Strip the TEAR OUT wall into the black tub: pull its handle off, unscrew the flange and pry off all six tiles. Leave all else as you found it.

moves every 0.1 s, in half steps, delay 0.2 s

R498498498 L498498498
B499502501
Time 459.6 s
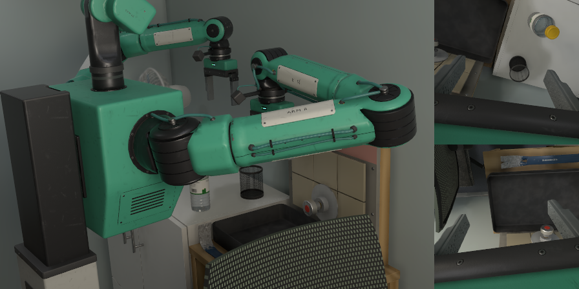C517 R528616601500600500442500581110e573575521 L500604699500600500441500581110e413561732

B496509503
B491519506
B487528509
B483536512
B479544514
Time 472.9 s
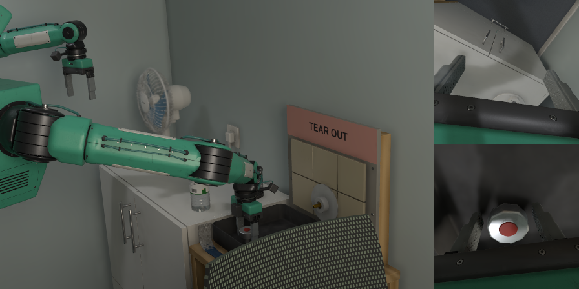C517 R513708677500600500548500412068e488617594 L382604751500600500426500567110e290561766

R500480500502510496500
R502460498507522490500e507476482
R512436493517544481500
R525420487528564471500
R539420482538578466500
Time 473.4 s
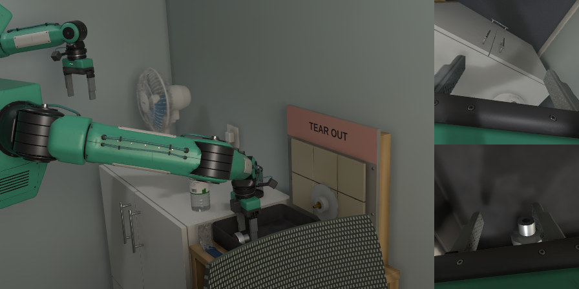C517 R514701677508600505533502406068e490612589 L382604751500600500426500567110e290561766

R549430481548580464500
R557448477558578467500
R561458477566574471500
R563464475571570476500
R563466475577566478500
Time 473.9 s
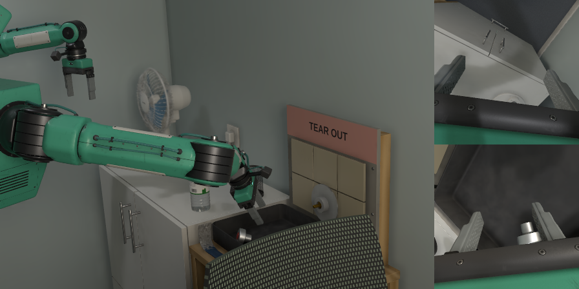C517 R527685671549583528473544415068e488610568 L382604751500600500426500567110e290561766

R561470475585562482500
R561474477591556489500
R559480477596548495500e478548471
R557484479602542499500e477554483
R551490485604536505500
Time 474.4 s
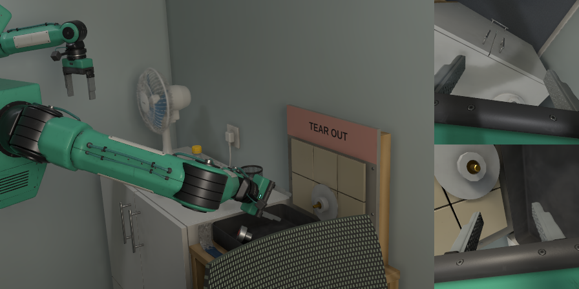C517 R543678665578545543454588491068e482620556 L382604751500600500426500567110e290561766

R549496489604528511500
R554500493603520515500
R562500499601514517500e472576531
R564500509585510519500e480564547
R561498519565504515500e487550555
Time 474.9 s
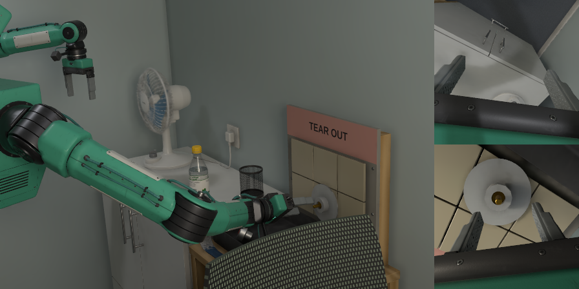C517 R558677663587509548454551573068e475638557 L382604751500600500426500567110e290561766

R545496520541502512500
R527496515522500507460
R512494509508500502460
R502494502502500500460
R500494498500500500460
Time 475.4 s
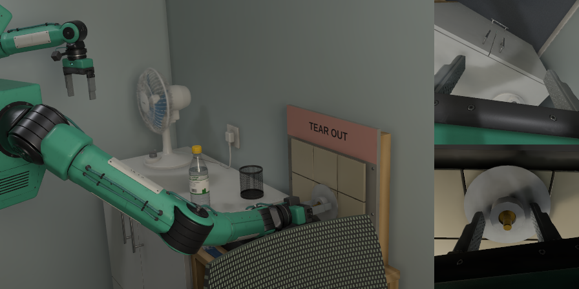C517 R569678666588500548453520586045e473645566 L382604751500600500426500567110e290561766

R500494498500500500490
R500494498502500500490
R500494498502500500490
hold
hold
